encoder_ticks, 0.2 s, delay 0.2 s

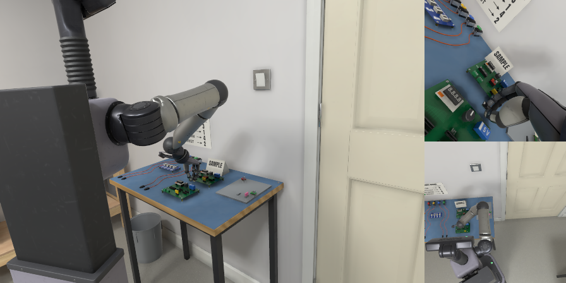R joints 106 30 41 116 47 68 -51, 469 -112 56, 0 -2 -100, 89 -45 1, 5, tips 13 31 104, 20 48 105, 5 48 105, -8 35 47. Torso joints 750. Base. Camera -525 -531 495, 92 29 -25, 28 -96 -7
3254,2388,2517,3367,2585,2820,1472,5,13,31,104,20,48,105,5,48,105,-8,35,47,750,0,0,2048

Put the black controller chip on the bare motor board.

3199,2237,2600,3347,2656,2919,1557,0,14,40,101,19,42,103,5,43,103,-8,35,47,747,0,0,2048
